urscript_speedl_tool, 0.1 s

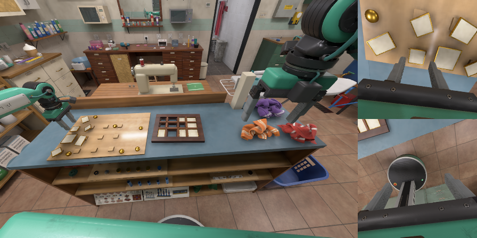R 239 214 233, 0 100 0, 100 0 -6, 110. L -593 471 452, 1 100 0, 9 0 -100, 48. Base. Camera 529, 0 69 72, 100 0 0

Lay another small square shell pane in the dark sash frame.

speedl(in_tool([0.000, 0.000, 0.000, 0.00, 0.00, 0.00]), a=5) # right
rq_move(0) # right
speedl(in_tool([0.005, 0.001, 0.000, 0.00, 0.00, 0.00]), a=5) # left
rq_move(143) # left
set_base([0.000, 0.000, 0.00])
